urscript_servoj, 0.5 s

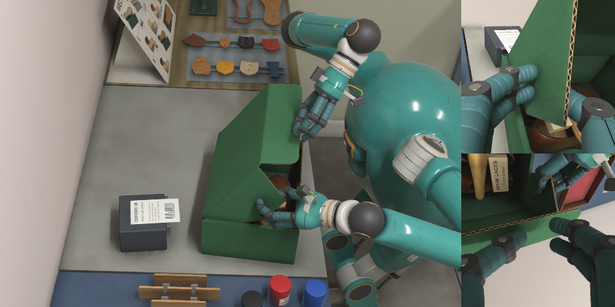R joints 158 12 -52 69 77 -102 12, 415 239 331, 58 30 -76, 5 92 40, 22, tips 0 -20 146, 12 19 147, -12 19 147. L joints 151 131 -107 126 -49 34 -109, 498 307 189, 70 -64 -32, -60 -77 22, 0, tips 0 7 146, 12 -8 146, -12 -10 146. Torso joints 325. Base. Camera 833 1269 1231, -19 -72 -67, -98 21 5
servoj([2.7585, 0.2130, -0.9010, 1.2052, 1.3391, -1.7736, 0.2138]) # right
rq_move(211) # right
set_thumb([0.000, -0.020, 0.146]) # right
set_index([0.012, 0.019, 0.147]) # right
set_middle([-0.012, 0.019, 0.147]) # right
servoj([2.6371, 2.2932, -1.8729, 2.1935, -0.8561, 0.5922, -1.8945]) # left
rq_move(255) # left
set_thumb([0.000, 0.007, 0.146]) # left
set_index([0.012, -0.008, 0.146]) # left
set_middle([-0.012, -0.010, 0.146]) # left
set_torso([0.325])
set_base([0.000, 0.000, 0.0000])

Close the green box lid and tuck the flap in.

servoj([2.6396, 0.2355, -0.9390, 1.3815, 1.2902, -1.7490, 0.3117]) # right
rq_move(210) # right
servoj([2.6452, 2.2925, -1.8835, 2.1910, -0.8414, 0.5895, -1.9092]) # left
rq_move(254) # left
set_thumb([0.000, -0.019, 0.129]) # left
set_index([0.012, 0.012, 0.135]) # left
set_middle([-0.012, 0.004, 0.140]) # left
